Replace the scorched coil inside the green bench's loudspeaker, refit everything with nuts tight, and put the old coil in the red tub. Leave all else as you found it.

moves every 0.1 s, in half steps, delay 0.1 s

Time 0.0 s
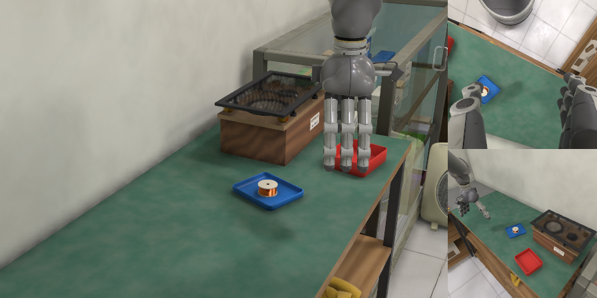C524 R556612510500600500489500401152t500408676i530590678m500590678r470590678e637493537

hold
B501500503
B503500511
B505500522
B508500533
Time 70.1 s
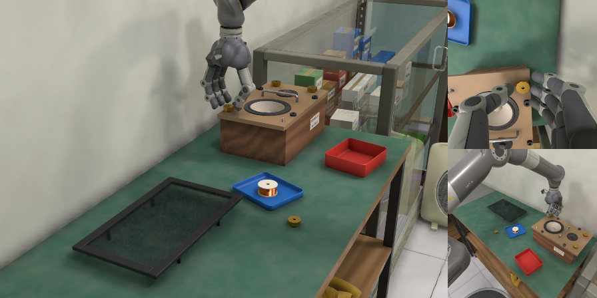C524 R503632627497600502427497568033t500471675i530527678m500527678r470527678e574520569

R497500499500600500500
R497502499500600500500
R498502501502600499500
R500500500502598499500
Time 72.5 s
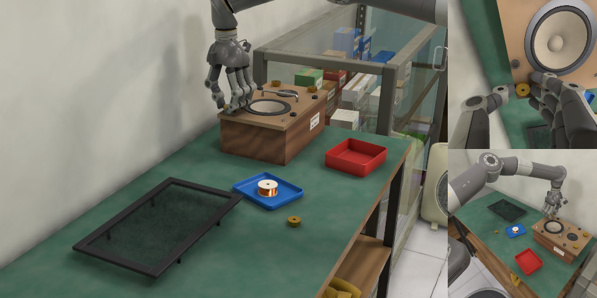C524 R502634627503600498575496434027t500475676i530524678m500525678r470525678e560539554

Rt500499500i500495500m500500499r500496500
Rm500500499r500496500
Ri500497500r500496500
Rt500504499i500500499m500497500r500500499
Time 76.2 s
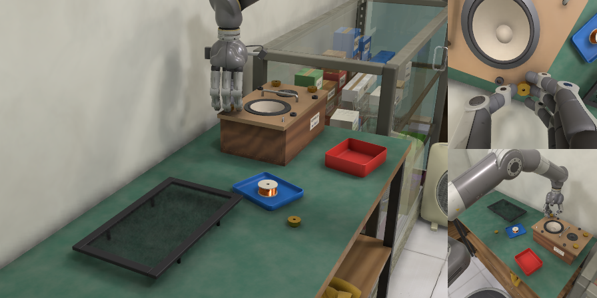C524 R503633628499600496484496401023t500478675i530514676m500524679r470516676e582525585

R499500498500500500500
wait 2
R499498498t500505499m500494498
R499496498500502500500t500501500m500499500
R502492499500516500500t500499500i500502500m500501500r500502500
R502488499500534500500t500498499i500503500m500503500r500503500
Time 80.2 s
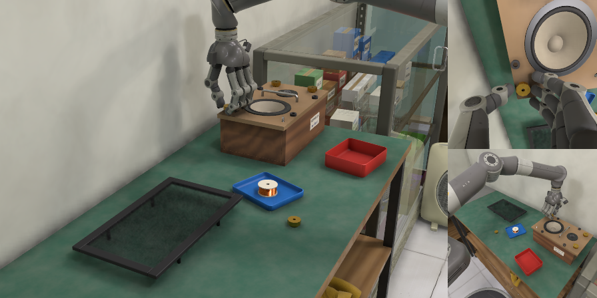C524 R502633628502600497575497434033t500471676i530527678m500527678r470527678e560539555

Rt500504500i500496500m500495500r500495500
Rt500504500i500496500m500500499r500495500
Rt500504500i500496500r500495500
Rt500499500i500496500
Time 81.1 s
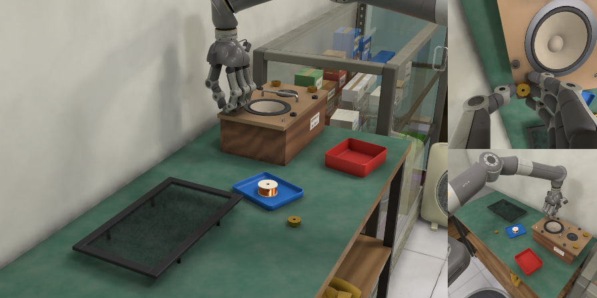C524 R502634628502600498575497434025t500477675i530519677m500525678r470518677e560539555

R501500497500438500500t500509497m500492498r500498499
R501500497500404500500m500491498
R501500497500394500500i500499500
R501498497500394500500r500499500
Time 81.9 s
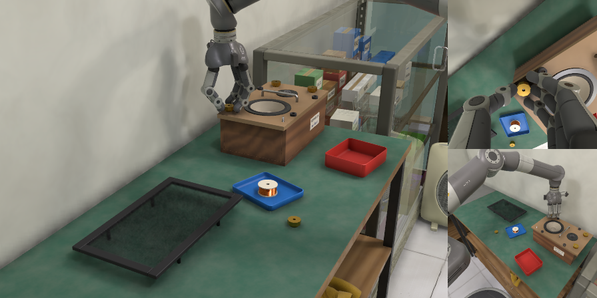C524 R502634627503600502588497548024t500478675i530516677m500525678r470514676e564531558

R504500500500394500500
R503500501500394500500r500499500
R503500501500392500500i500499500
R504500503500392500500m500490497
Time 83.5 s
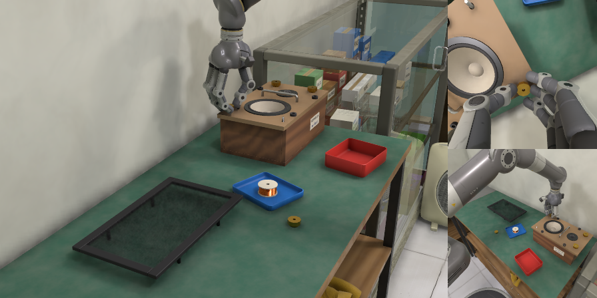C524 R503633627497600499416496446024t500478675i530515677m500525678r470513676e580521580

R496500502500400500500
R497500499500406500500
R499500498500442500500
R499500498500480500500
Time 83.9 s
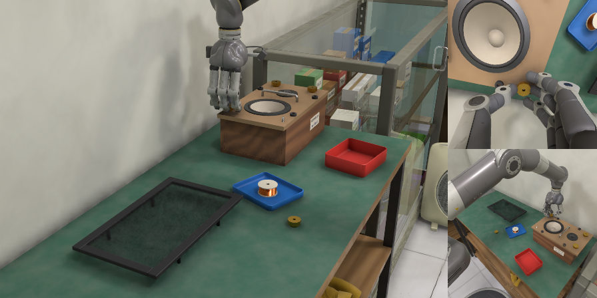C524 R503633628499600497476497403024t500478675i530515677m500525678r470513676e582525584

hold
hold
R499498498t500506498m500492498
R499496498500504500500t500502499m500497499
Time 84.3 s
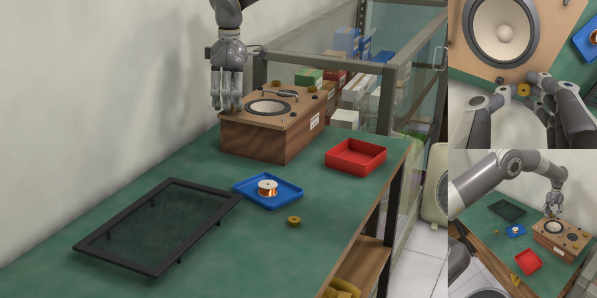C524 R503633628499600497484497401024t500478675i530515677m500525678r470513676e582525585

R499492498498516501500t500499500i500501500m500501500r500501500
R500486500496532502500t500498500i500503500m500502500r500503500e497492490
R502488499498562501500t500497500i500504500m500504500r500504500e492486481
R504496498500586500500t500496500i500506500m500505500r500506500e490482478
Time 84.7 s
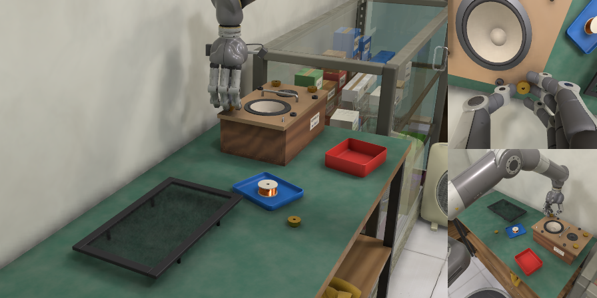C524 R503631628498600495466495406027t500476675i530516677m500526679r470514676e582524584

R504502498500598500500t500496500i500508501m500502500r500510501
R502500499500600500500t500497500i500507501m500499499
R502500499500598500500i500506501r500507501
R502500499500598500500m500498500r500504501
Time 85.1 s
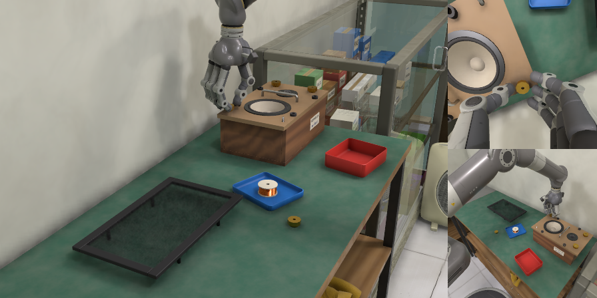C524 R503631627495600498412495454033t500472676i530524677m500529678r470524677e580520579

R501500497500600500500t500499500
R501498497500602500500
R499500498500602500500
R499500498500604500500
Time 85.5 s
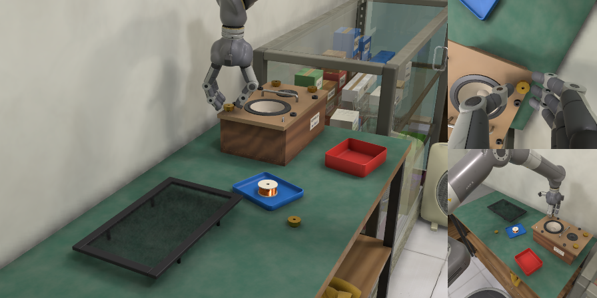C524 R503631627495600501404495528033t500471676i530527678m500527678r470526678e577518572

R499500498500604500500
R499500498500604500500
R496500497500604500500
R497500499502606499500
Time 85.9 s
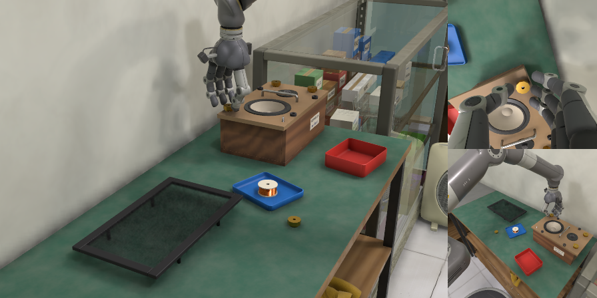C524 R503631627497600504453495588033t500471676i530527678m500527678r470526678e572520565

R499500498502608499500
R497500499500608500500
R498500501500608500500
R498500501500608500500
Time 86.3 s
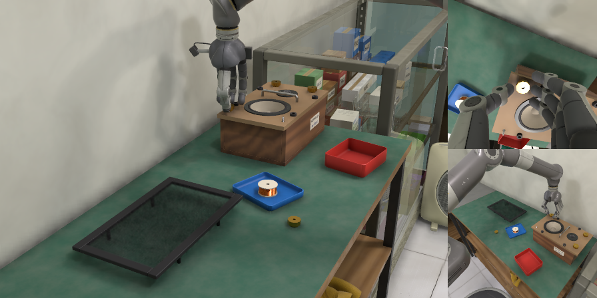C524 R503631627502600505533495594033t500471676i530527678m500527678r470526678e567525559

R498500501500610500500
R498500501500610500500
R499502503500608500500
R499502503500608500500
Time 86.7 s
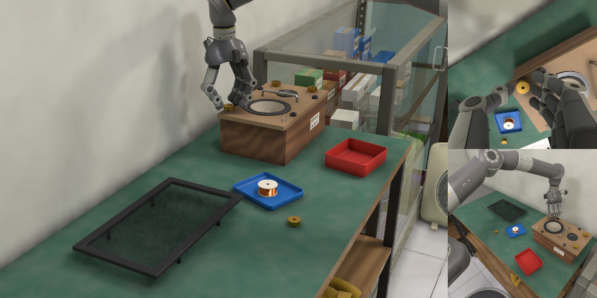C524 R502631627505600501592495539033t500471676i530527678m500527678r470526678e563532556

R499500503502608499500
R501500502500608500500
R501502502500602500500
R502508504500576500500
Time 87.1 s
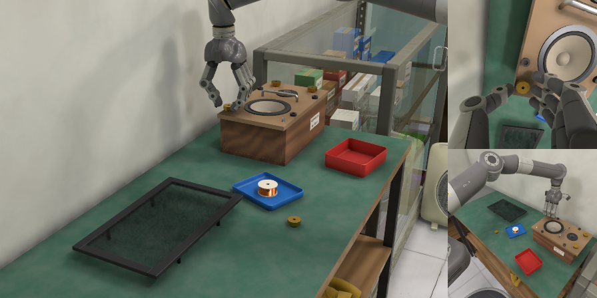C524 R502631627505600498591495459033t500471676i530527678m500527678r470526678e561537556

R501514502500544500500
R500510500500520500500
hold
hold
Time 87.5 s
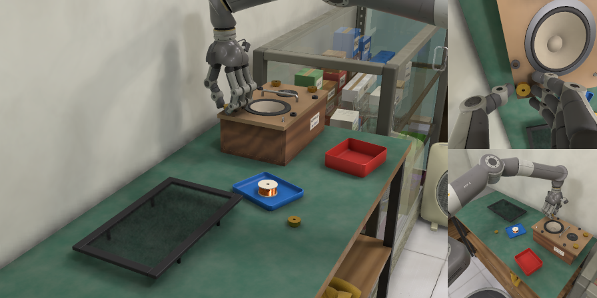C524 R502633628504600496574495433033t500471676i530527678m500527678r470526678e560541556

Rt500504500i500496500m500494499r500496500
hold
Rt500504500i500496500m500499500r500496500
Rt500504500i500496500r500496500
Rt500504500i500496500r500496500
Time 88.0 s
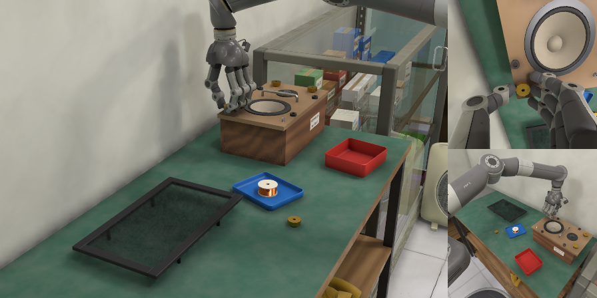C524 R502633627504600496575495434028t500474676i530523678m500526678r470523678e560541556

Rt500499500i500496500r500496500
Rt500501499i500501500m500498499r500501500
Rt500505498i500500499m500495498r500499499
Rt500510497i500498499m500494498r500498499
Rt500510497i500496499m500494499r500496499
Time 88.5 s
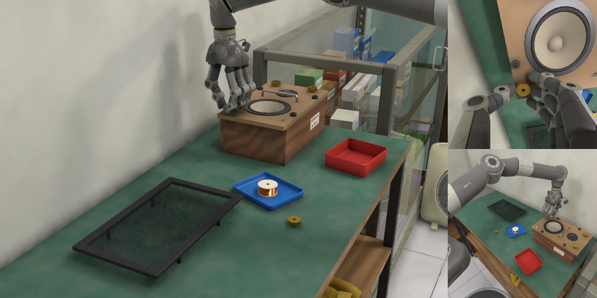C524 R502634628504600496575495434027t500476675i530520677m500526678r470520677e560541556

R502498499500490500500
R501498497500450500500t500509497m500492498e501494497
R501498497500410500500
R500498496500392500500t500509497i500499500r500499500
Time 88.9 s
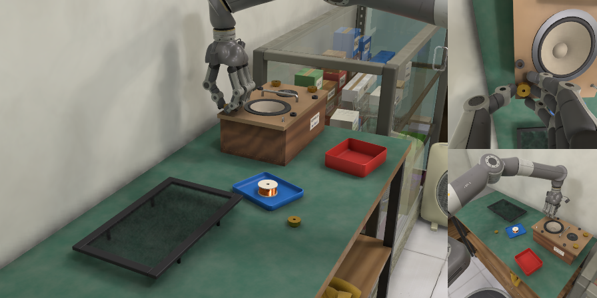C524 R502634628505600498589495455024t500478675i530517677m500525678r470516677e560540556

R502498495500388500500
R503498496500388500500
R503498496500390500500i500499500r500499500
R504498498500390500500t500509497m500492498
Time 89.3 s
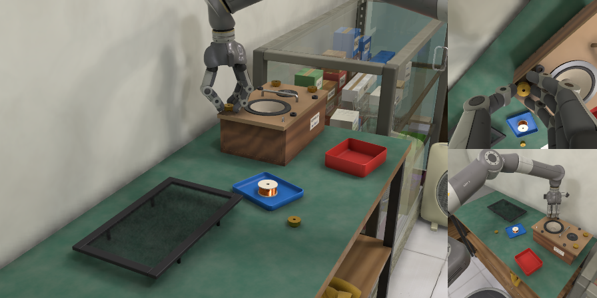C524 R502634627505600502593495535024t500478675i530516677m500525678r470516677e562535556

R504498498500390500500
R504496500500390500500
R504498500500390500500
R505498502500390500500
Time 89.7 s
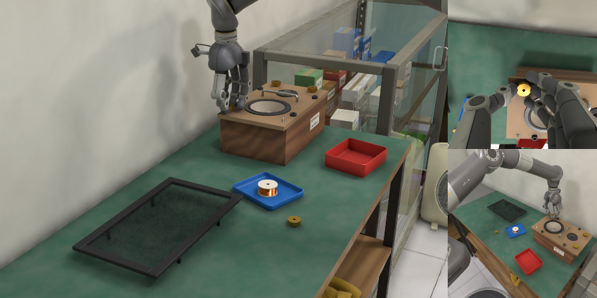C524 R502633626502600505537495593024t500479675i530515676m500525678r470515677e565528558

R504496503500390500500
R504498503500390500500
R502498504500392500500
R502496504500394500500m500491498
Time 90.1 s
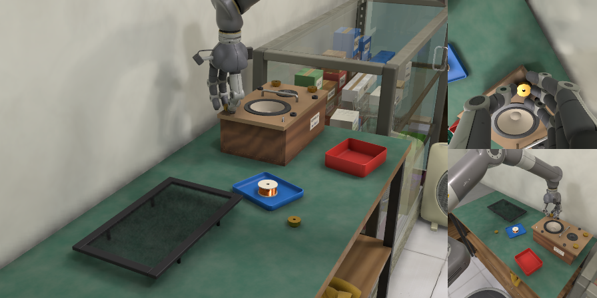C524 R503633626498600505455495589023t500479675i530515676m500525678r470515677e570522563

R503496505500394500500
R500496504498396501500i500499500
R498498505498398501500r500499500
R498498505500396500500
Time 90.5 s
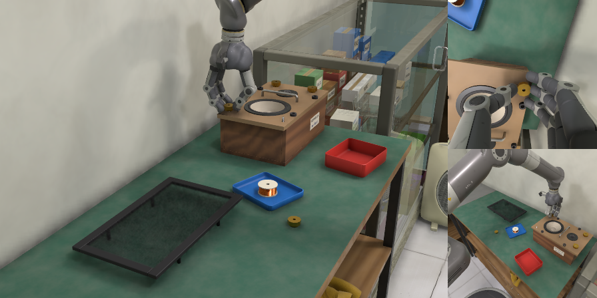C524 R503633627495600502405495530023t500479675i530515676m500525678r470515677e575519571

R497496504500396500500
R498498501500398500500
R496498502498400501500m500490497
R496498502498400501500
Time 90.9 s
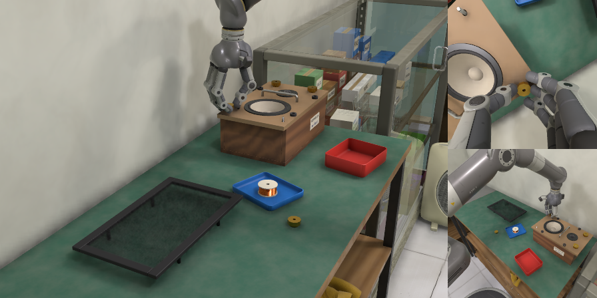C524 R503633627495600498411495454023t500479675i530514676m500526679r470514677e580520578

R496500502500402500500
R497498499500420500500
R499494498500460500500
R499488498500490500500
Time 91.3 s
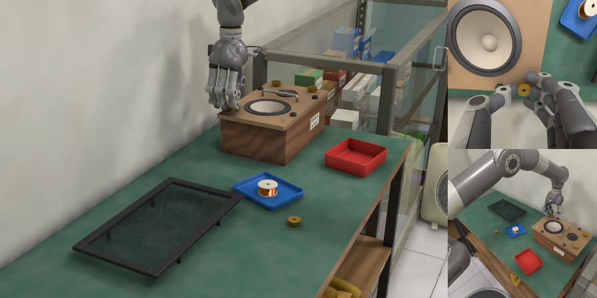C524 R503633628498600495456495410023t500479675i530514676m500526679r470514677e582524583

R499482498
R500484500
R500492500
hold
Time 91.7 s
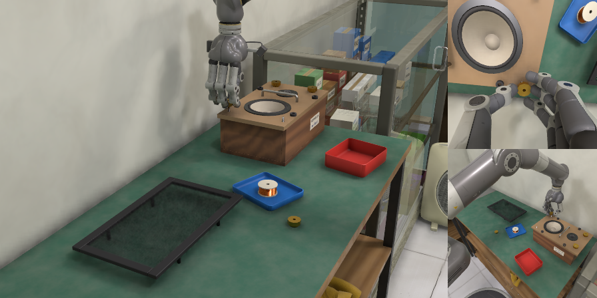C524 R503630627498600495458495410023t500479675i530514676m500526679r470514677e582523583

hold
R499466494500518500500
R497440481500538500500
R490452448500554500500
R483488418500566500500e485458442
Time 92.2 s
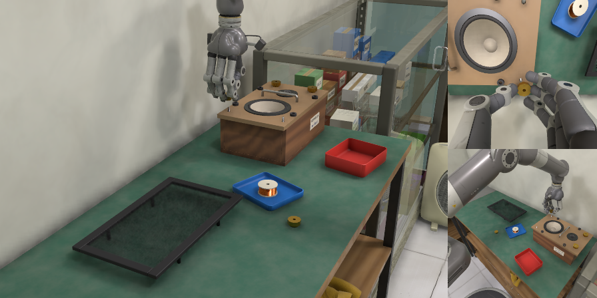C524 R502623626497600496445495417023t500479675i530514676m500526679r470514677e583518580

R478522412500562500500
R479542414500552500500
R483554418500546500500
R481558419500544500500
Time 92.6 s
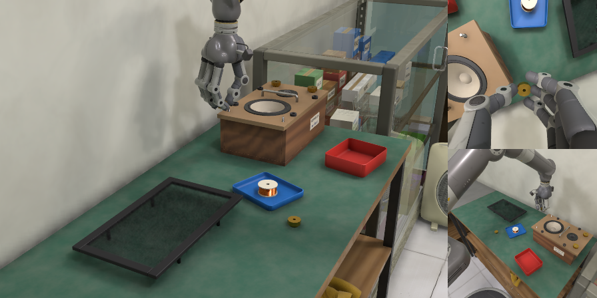C524 R498626608495600497414495449023t500479675i530514676m500526679r470514677e579512569

R480558417500542500500
R481560419500542500500
R483564423500544500500
R484568429500546500500
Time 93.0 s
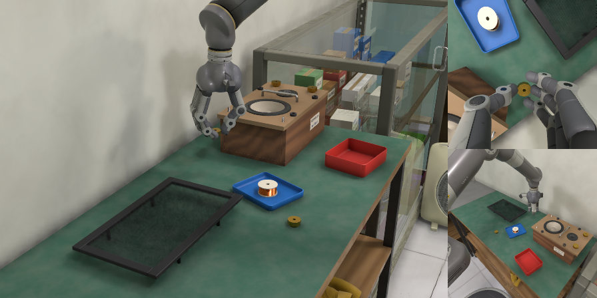C524 R494639590495600499402495480023t500479675i530514676m500526679r470514677e572514558

R486572440500544500500
R490574453501540502500
R495566473501530502500
R499552489498518501500
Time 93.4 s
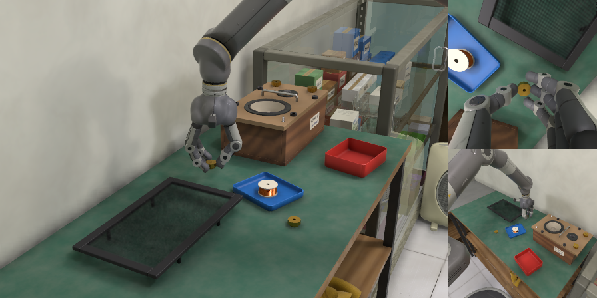C524 R491655577495600501401495513023t500479675i530514676m500526679r470514677e565522549

R500534500
R500520500
R502508499
R500502500
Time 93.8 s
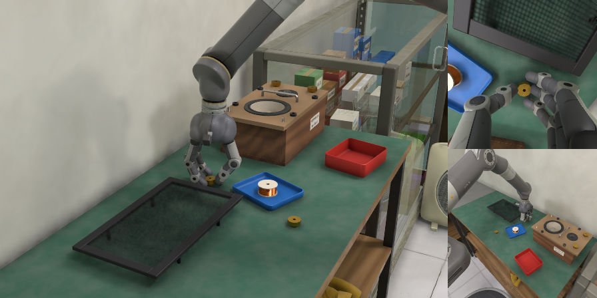C524 R491664575495600501402495521023t500479675i530514676m500526679r470514677e562528548

hold
Rt500507498m500488496
Rt500505499m500491498
Rt500502500m500497499
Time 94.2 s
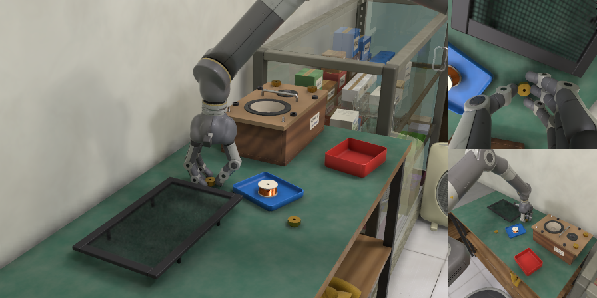C524 R491664575495600501402495521023t500479675i530514676m500526679r470514677e562528549

Rt500499500i500501500m500501500r500501500
Rt500498500i500503500m500502500r500503500
Rt500496500i500504500m500503500r500504500
Rt500495500i500505500m500504500r500505500
Rt500492500i500509501m500504499r500509501
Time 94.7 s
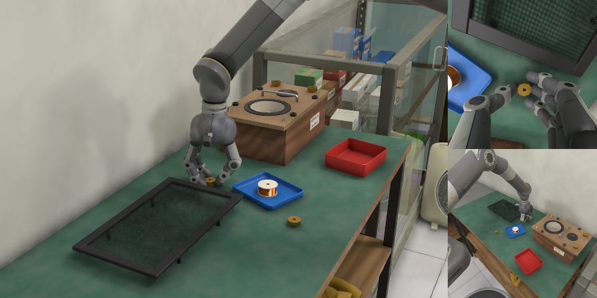C524 R491664575495600501402495521028t500478675i530517676m500529679r470516677e562528549

Rt500492500i500509501m500500499r500509501
Rt500492500i500507501m500497499r500507501
Rt500494501i500504501r500504501
Rt500495501m500497500
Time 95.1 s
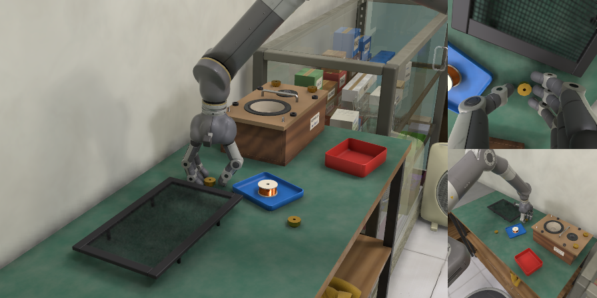C524 R491664575495600501402495521037t500470675i530525677m500530678r470525677e562528549

hold
Rr500501500
Rt500498501
Rt500499501
R502496499501502502500t500500501
R502474499501506502500
R501444502500516500500t500502500
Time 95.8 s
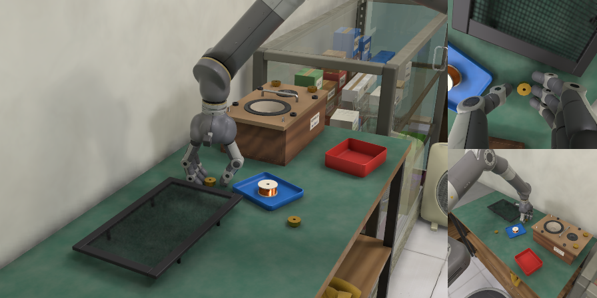C524 R491664575495600501402495521038t500467676i530527678m500528678r470527678e562528548

R504418507500544500500t500503500
R511408512499570498500
R520408525499586498500
R530414538499592498500
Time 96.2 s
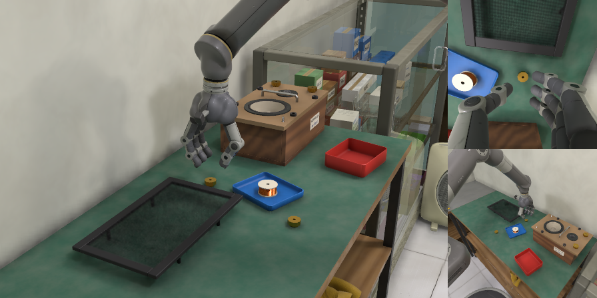C524 R492648577495600503414495550035t500469676i530527678m500528678r470527678e566517543

R540424549499594498500
R549436558499594498500
R555448568501594497500
R560458572499590498500e508486493
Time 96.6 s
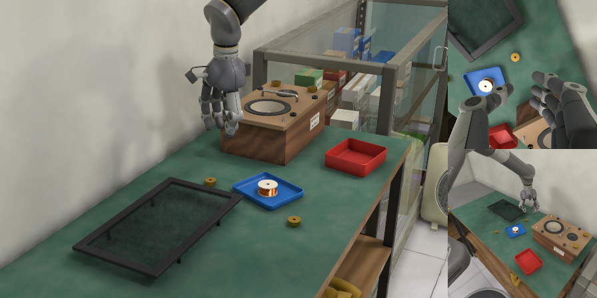C524 R501631587498600504468495595035t500470676i530527678m500528678r470527678e571508538

R561470576500586500500
R563478579500582500500
R564484581499578498500
R567488582499576498500
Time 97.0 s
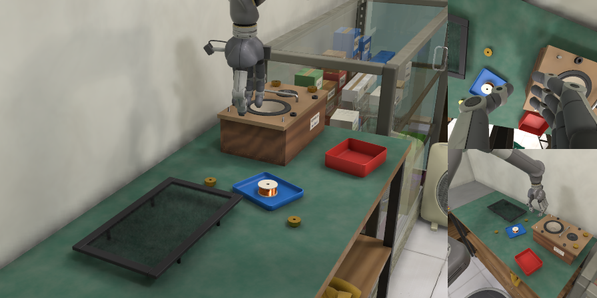C524 R514624604501600504534496594035t500470676i530527678m500528678r470527678e573505539

R567492582502574499500
R568494579502572499500
R566494580500572500500
R567492582500574500500
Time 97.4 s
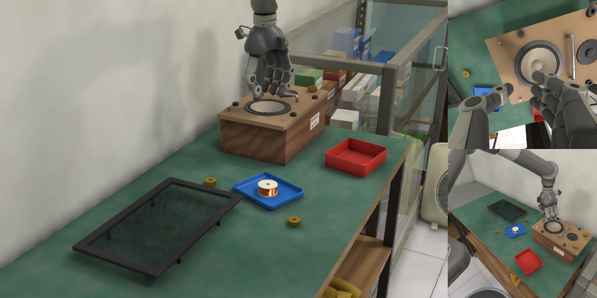C524 R529621621503600503580496560035t500470676i530527678m500528678r470527678e572507545

R567492582500574500500
R566494580500574500500
R566496580500574500500
R567498582500576500500
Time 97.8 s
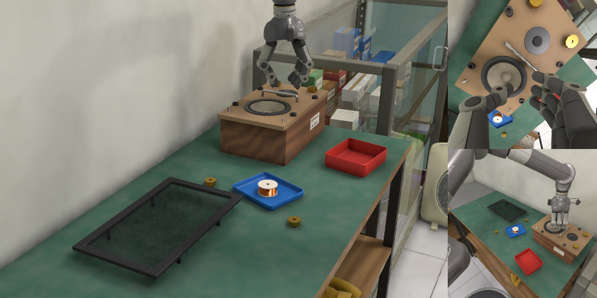C524 R544620639504600500600496507035t500470676i530527678m500528678r470527678e572512554

R567502582502578499500
R566508580502580499500
R559514571500578500500
R551520561500572500500
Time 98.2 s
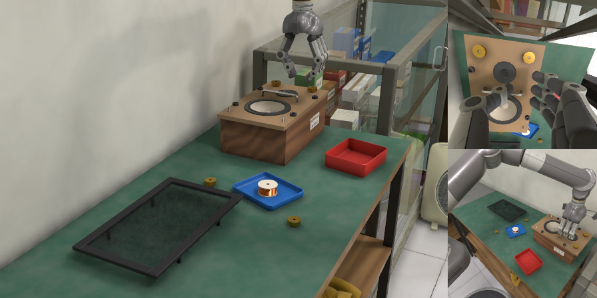C524 R558620657503600498586496450035t500470676i530527678m500528678r470527678e572521566

R535522540503556501500
R518522520503536501500
R505514504500518500500
hold
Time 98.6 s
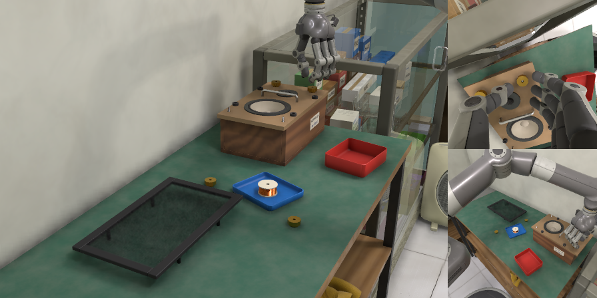C524 R566625667502600497557496418035t500470676i530527678m500528678r470527678e572529574

R501500502
hold
hold
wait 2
R499518498503480501500
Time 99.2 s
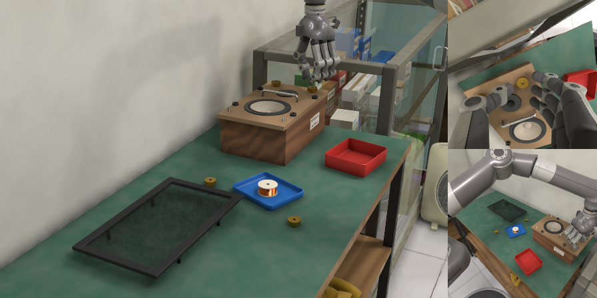C524 R566626667502600496555496417035t500470676i530527678m500528678r470527678e572529575

R498538496503464501500
R498538496500472500500
R500528500
hold
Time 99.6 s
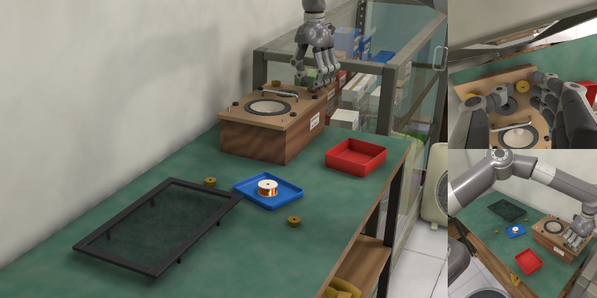C524 R566632666502600498569497428035t500470676i530527678m500528678r470527678e572530575

R502504499
hold
R500500500
Rt500505500i500496500m500495500r500496500
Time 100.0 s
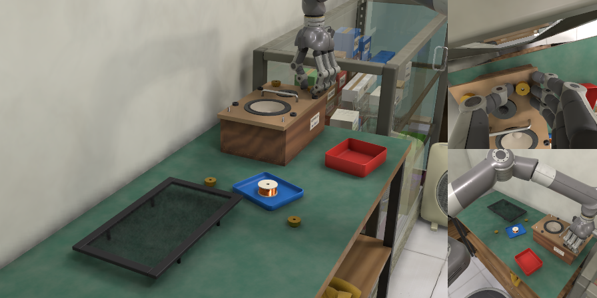C524 R566634666502600498569497428034t500470676i530527678m500528678r470527678e572531575

Rt500506500i500495500r500495500
Rt500506500m500495500
Rt500506500i500495500m500499500r500495500
Rt500502499i500499500m500498499r500499500
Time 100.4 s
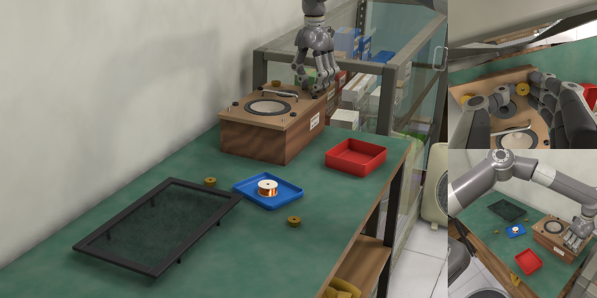C524 R566633666502600498569497428026t500475676i530523678m500524679r470523678e572531575

Rt500510496i500496499m500494498r500496499
Rt500517493i500493497m500489496r500493497
Rt500521491i500491497m500487496r500491497
R502498499500496500500t500519492m500486496
